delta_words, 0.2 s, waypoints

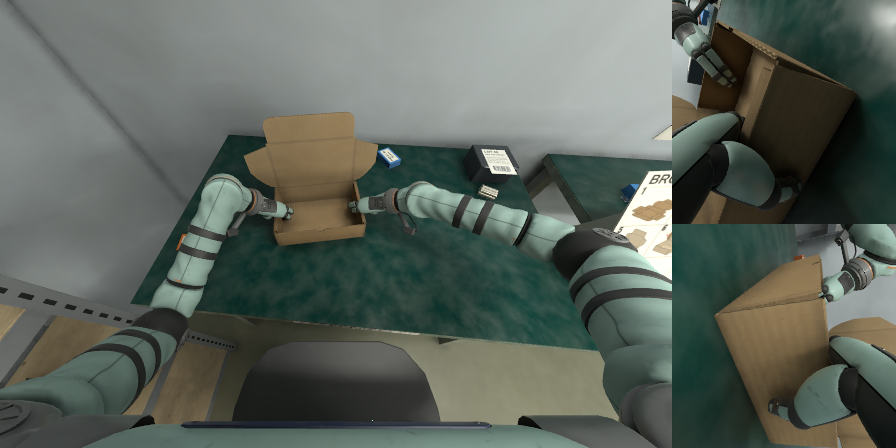R 72 540 413, -20 82 53, -98 -18 -9, 3, tips 10 38 103, 17 52 105, 5 55 105. L -170 544 384, -14 92 37, -99 -11 -12, 6, tips 11 -34 103, 17 -53 103, 4 -54 103. Base. Head 0 49. Camera 1346, 0 83 55, 100 0 0

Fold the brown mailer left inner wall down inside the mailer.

R left 2 down 5 away 1 tipaway 1 close 3t508529481i499484494m499492497 L right 2 down 1 tipright 1 close 6t506472484i500510496m500504499 B500500500
